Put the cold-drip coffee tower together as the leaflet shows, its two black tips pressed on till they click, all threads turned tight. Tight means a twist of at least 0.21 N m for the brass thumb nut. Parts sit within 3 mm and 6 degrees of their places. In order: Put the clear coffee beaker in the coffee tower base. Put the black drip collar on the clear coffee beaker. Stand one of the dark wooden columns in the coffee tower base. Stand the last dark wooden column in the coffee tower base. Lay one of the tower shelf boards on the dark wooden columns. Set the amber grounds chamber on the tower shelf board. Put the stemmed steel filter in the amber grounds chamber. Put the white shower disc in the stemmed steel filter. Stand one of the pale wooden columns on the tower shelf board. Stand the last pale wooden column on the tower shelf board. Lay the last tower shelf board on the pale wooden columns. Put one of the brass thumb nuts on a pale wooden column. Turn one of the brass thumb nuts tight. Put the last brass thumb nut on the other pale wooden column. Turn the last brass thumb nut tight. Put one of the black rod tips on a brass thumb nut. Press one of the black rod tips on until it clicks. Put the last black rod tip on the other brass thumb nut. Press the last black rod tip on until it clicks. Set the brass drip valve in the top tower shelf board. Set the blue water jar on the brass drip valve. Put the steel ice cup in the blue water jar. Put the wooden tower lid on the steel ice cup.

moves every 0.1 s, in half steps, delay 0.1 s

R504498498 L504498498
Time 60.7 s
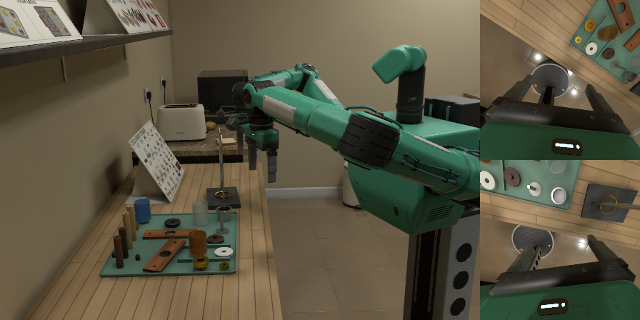C516 R504612655501600500462500592110e565553725 L513599552501600500462500592110e563555475

R504496498 L504496498
R502488499e497490499 L504488498e498492501
R503478501e497480499 L504478498e498482501
R504468500e496470500 L504470500e496472502
R504462498e496462500 L504464500e496464502
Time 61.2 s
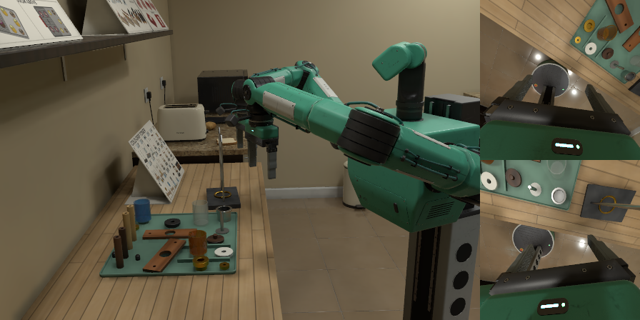C516 R504609655501600500462500592110e565551725 L513595552501600500462501592110e563552475

R504454498e496456497 L502454499e499458503
R504446498e498456496 L502446499e500456504
R502450499e497458499 L504450498e499460503
R503454501e497458499 L504456498e498460501
R504456500e497458499 L504458498e498460501
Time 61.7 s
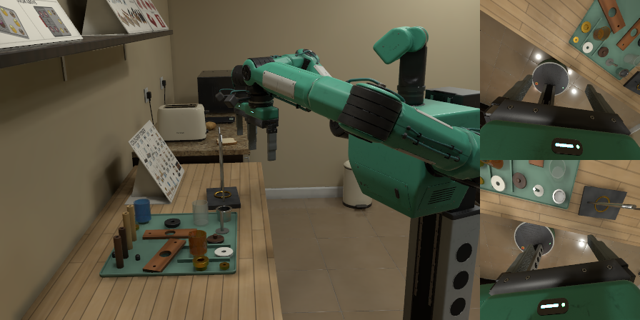C516 R504596655501600500462500592110e565540725 L513583552501600500462500592110e563541475

R504456498e497458499 L504456498e499460503
R504460498e495462498 L504460498e496462502
R504458498e496460500 L502458499e496462502
R504456498e497458499 L502456499e496460502
R503458501e497458499 L504458498e498460501
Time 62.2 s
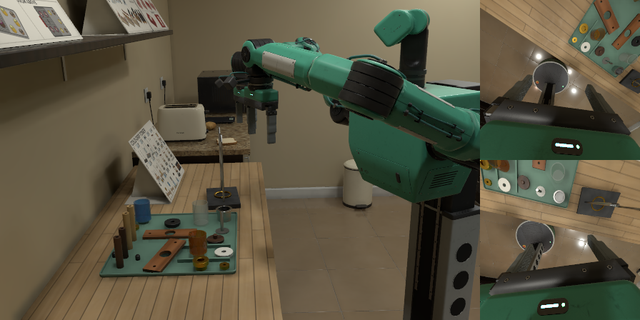C516 R504585655501600500462500592110e565528725 L513571552501600500462501592110e563530475

R504458500e497460499 L504458498e498460501
R504454498e496458497 L504456498e499460503
R504456498e496460497 L504458500e497462504
R504462498e496462500 L504462498e496466502
R504462498e496462500 L504460498e496464502
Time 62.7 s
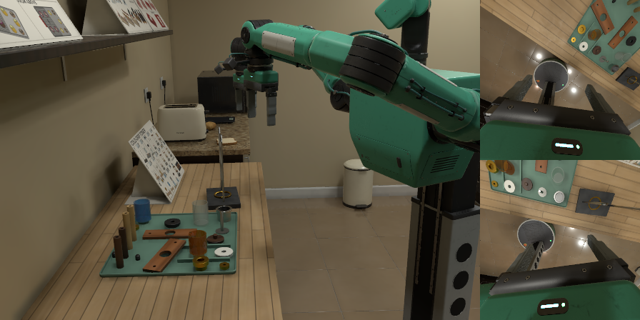C516 R504573655501600500462500592110e565517725 L513560552501600500462501592110e564518475

R502460499e496460500 L504460498e498462501
R504458500e496460500 L504460500e498460501
R504454500e497456499 L504456498e498458501
R504454498e496456497 L504454498e499458503
R504458498e495460498 L504458498e497462504
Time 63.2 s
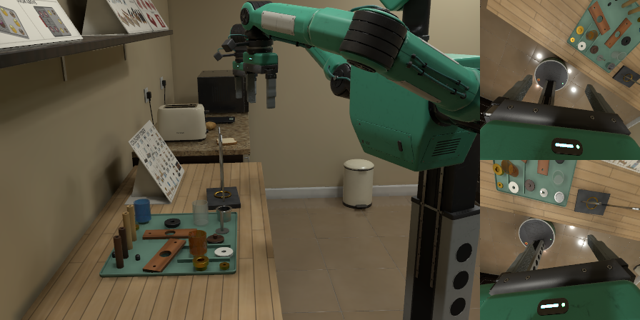C516 R504562655501600500462500592110e565506725 L513549552501600500462501592110e563507475

R504458498e496460500 L504460498e496464502
R504460498e496460500 L504460498e496462502
R504468500e496462500 L504468498e497464499
R504478500e496472500 L504478500e496474500
R504486498 L504488500
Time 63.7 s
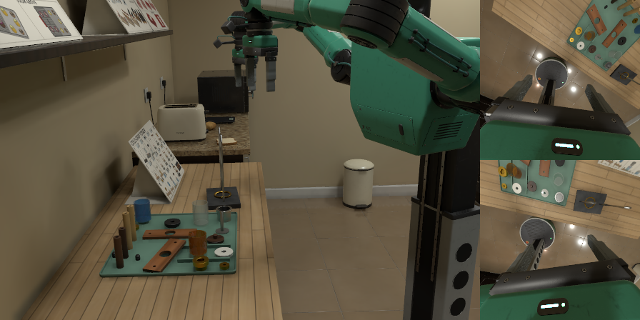C516 R504553655501600500462500592110e565495725 L513539552501600500462501592110e563496475

hold
R502496499
hold
hold
hold
B500500498
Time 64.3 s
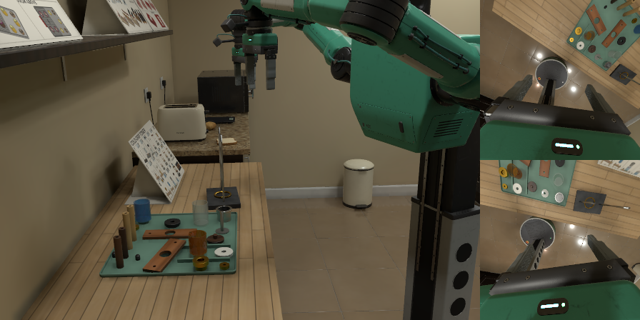C516 R504552655501600500462500592110e565493725 L513539552501600500462501592110e563495475

B500500494
B500500487
B500500480
B500500473
B500500466
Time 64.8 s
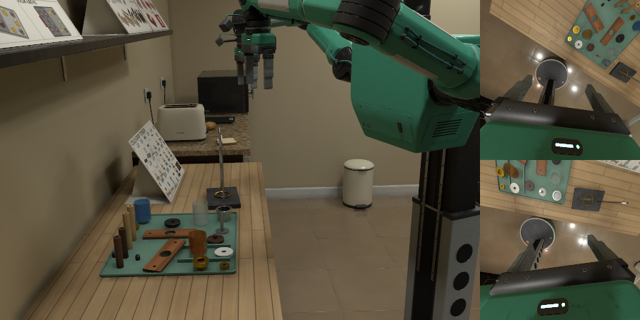C516 R506552659501600500465500594110e570493728 L512539557501600500465500594110e559495478

B501500459
B501500453
B500500448
B500500443
B501500438
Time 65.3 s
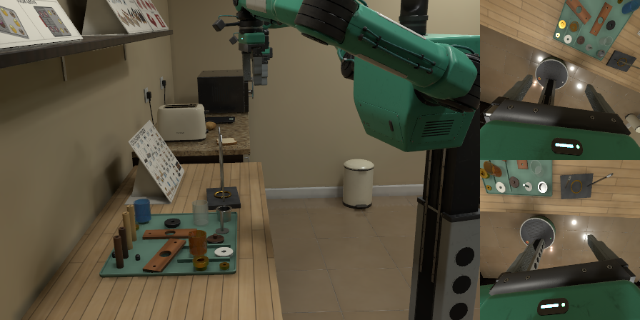C516 R519552679501600500481500598110e593493736 L508539577501600500481501598110e542495491

B501500433
B500500429
B500500426
B501500423
B501500420
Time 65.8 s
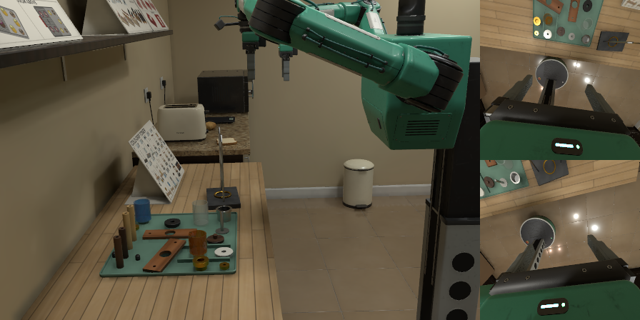C516 R546552705501600500507500600110e633493741 L509539609501600499507501600110e520495518

B501501418
B501501417
B501500417
B500499417
B500500418
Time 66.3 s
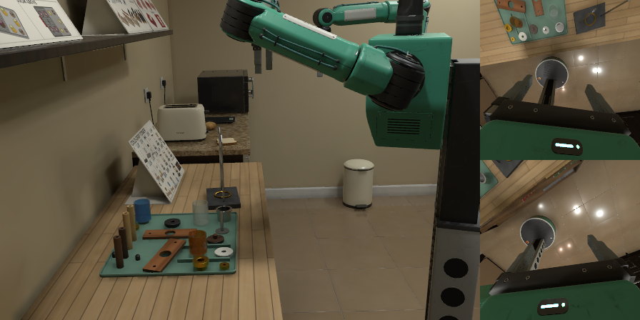C516 R587552726500600500538500593110e680493733 L522539646501600499538501593110e503495556

B501500418
B501500420
B501500423
B500501427
B500500429
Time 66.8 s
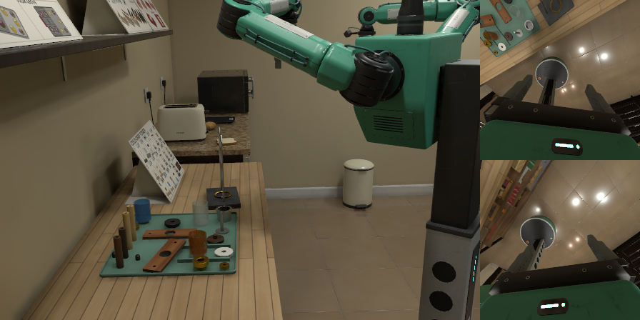C516 R631552734500600499564500577110e722493712 L545538678500600499564501577110e499495597

B501500433
B501500437
B500500443
B500500448
B501500454
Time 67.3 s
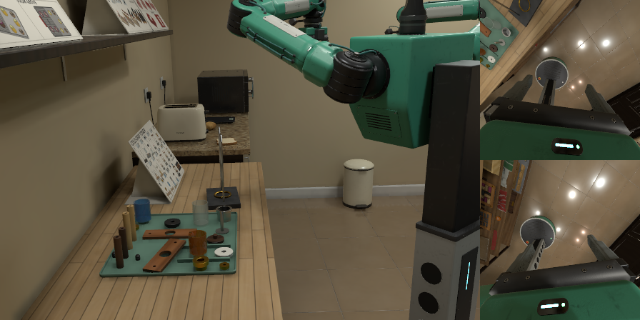C516 R667552729500600499581500559110e750493686 L570539696500600499581501559110e506495630

B501500460
L497498497 B500500466
B500500473
B500500479
B500500486
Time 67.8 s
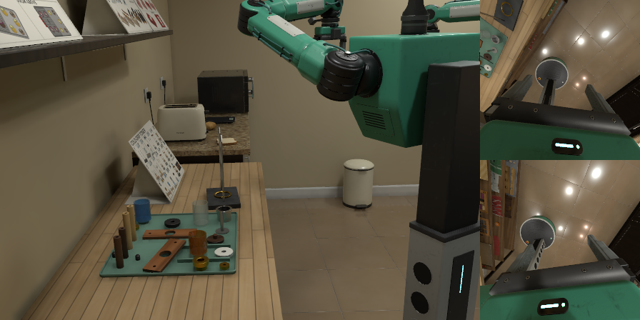C516 R687552723500600499589500546110e762493668 L586538705500600499589501546110e513495647

hold
hold
hold
hold
hold
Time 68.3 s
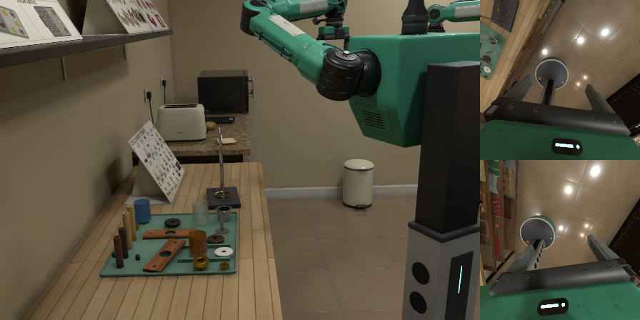C516 R690552721500600499590500544110e764493665 L588538706500600499590501544110e514495650

hold
E503500
E517501
E541501
E570502
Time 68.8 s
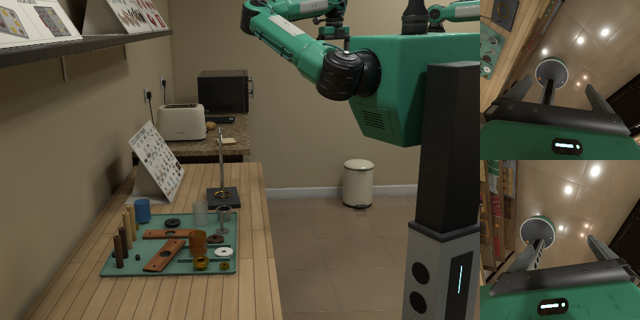C516 R690552721500600499590500544110e764493665 L589538706500600499590501544110e514495650

E599504
E625505
E645505
E658506
E664506
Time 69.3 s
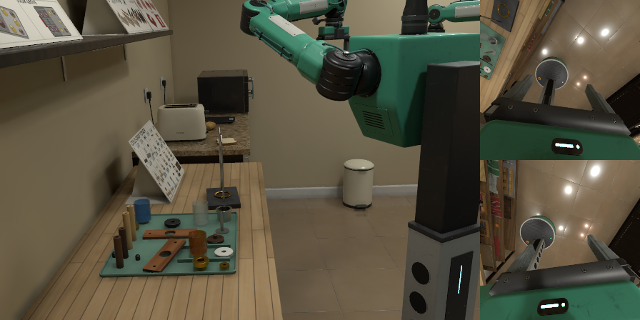C516 R690552721500600499590500544110e764493665 L588538706500600499590501544110e514495650

E663506
E654505
E637505
E614504
E585503
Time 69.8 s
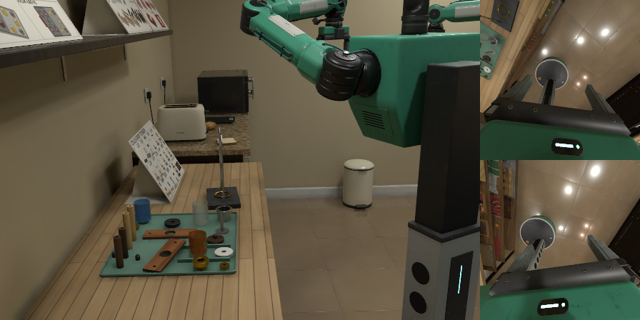C516 R690552721500600499590500544110e764493665 L588538706500600499590501544110e514495650

E553502
hold
hold
hold
hold
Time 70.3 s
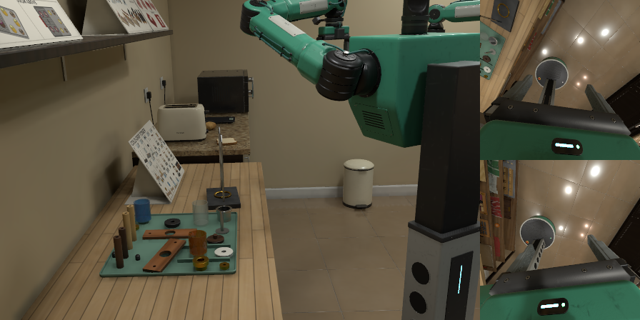C516 R690552721500600499590500544110e764493665 L588538706500600499590501544110e514495650

hold
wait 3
L503500495499496496500
L507504494499492490500
L513506493498486486500e491508498
L518506491495482481500e491508498
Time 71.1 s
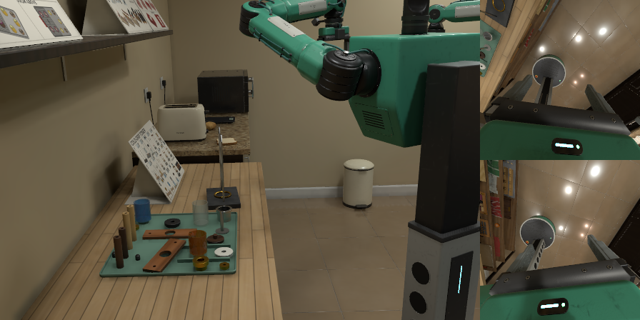C516 R690552721500600499590500544110e764493665 L590539705505600498588497548110e514496650

L525504492494476475500e487512497
L530506490493470471500e483518496
L534504489489464466500e478522493
L539498490484458461500e475526492
L541490491478454456500e473528490
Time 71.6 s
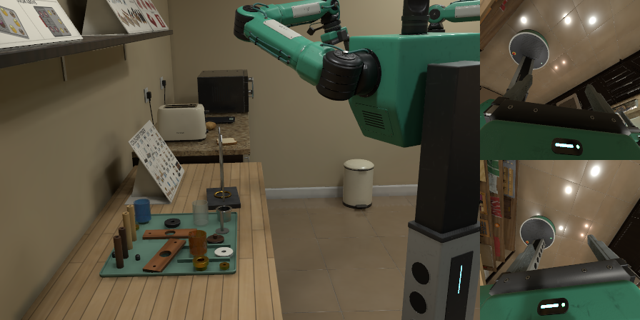C516 R690552721500600499590500544110e764493665 L598541704532595496567481571110e509499648

L542484493471448452500e470530489
L541478498464444449500e468534488
L536468503457440447500e467534484
L529458509450436443500e464538480
L517450518441432441500e463542478
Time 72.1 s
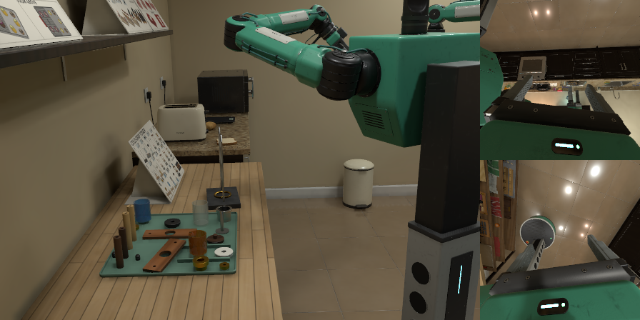C516 R690552721500600499590500544110e764493665 L609535704573568498512491599110e501506645

L504446530433432439500e463544476
L490446540427432434500e465546476
L472448551420434430500e464546472
L449456561415434427500e462546466
L429468568410436424500
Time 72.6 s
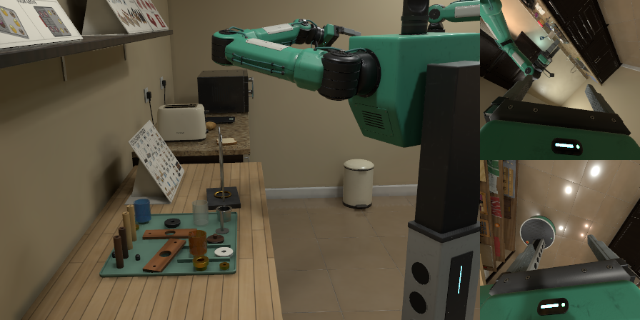C516 R690552721500600499590500544110e764493665 L607521716595520525468564570110e490517637

L411484570407438419500
L392506571406438417500
L375528567407438412500
L362552558411438409500
Re497498505 L355576546412438407500e474542455
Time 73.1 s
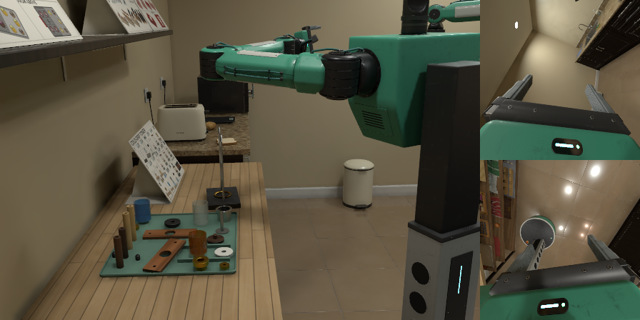C516 R690552721500600499590500544110e764493665 L578523736568495574525595483110e481528626

L352596528416436408500e476528457
L355612504423432410500e478528454
L361630482426430414500e480532454
L370636459432428418500e482530453
L381640438437426425500e484522455
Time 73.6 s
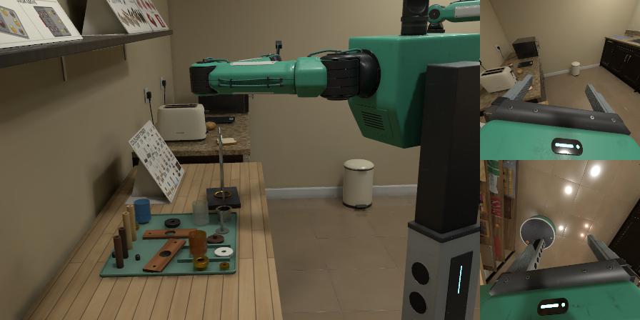C516 R690552721500600499590500544110e764494665 L539554738516526595596517479110e475538612

L394640418441426433500e486524454
L409632402445426440500e489520457
L422622390450426449500e492516463
L437608382452428457500e493514465
L450594379456430464500e493514467
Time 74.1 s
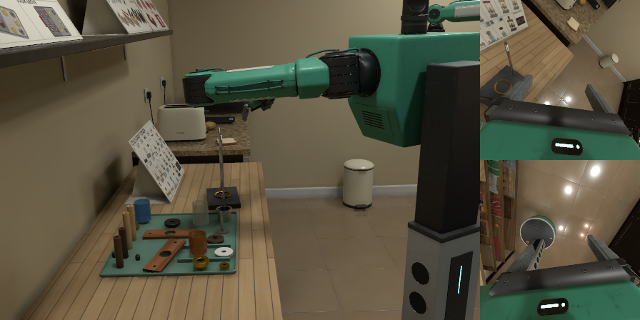C516 R690552721500600499590500544110e764493665 L514591712484571568579468552110e471544599

L461578380460436473500e494510469
L468566384462440479500
L478552390465446484500
L482538399470454489500
L488528412473460492500
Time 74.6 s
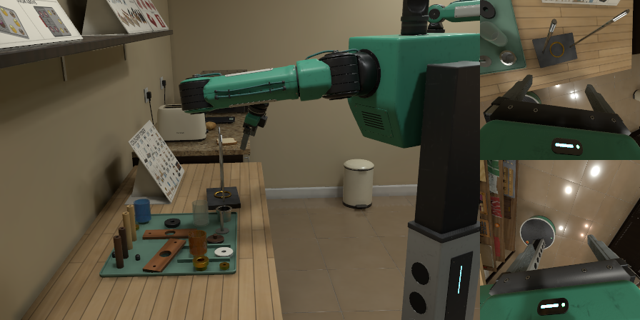C516 R690552721500600499590500544110e764493665 L505610680475593525529482594110e469547589

L491520426478466495500
L495514439483474498500
L496508453485480500500
L498504468490488501500
L500502484496494499500
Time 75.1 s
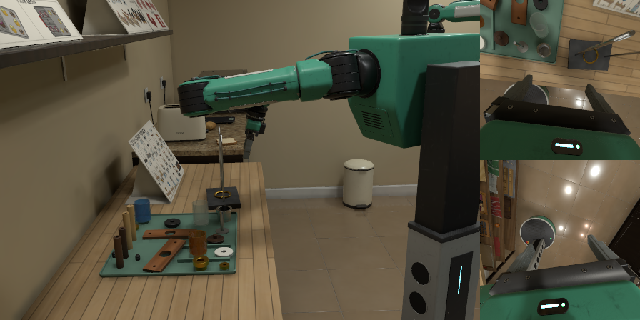C516 R690552721500600499590500544110e764493665 L503614663474597502502499600110e469549584

L500500494
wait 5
L501496498
hold
hold
L487508491500500502500
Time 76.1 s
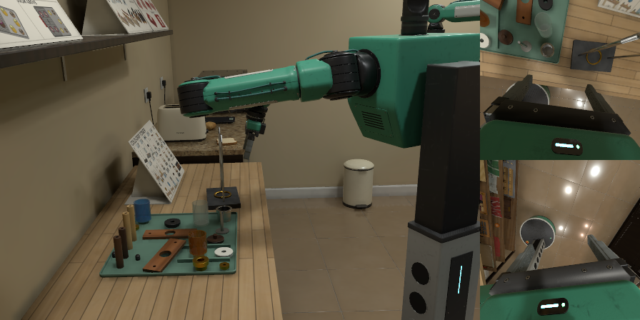C516 R690552721500600499590500544110e764493665 L503614662474597500501500600110e469549583

L471520483499500504464
L453532471499500504500
L441540462500500506500
L425552455501500510500e499494447
L413562450502500514500
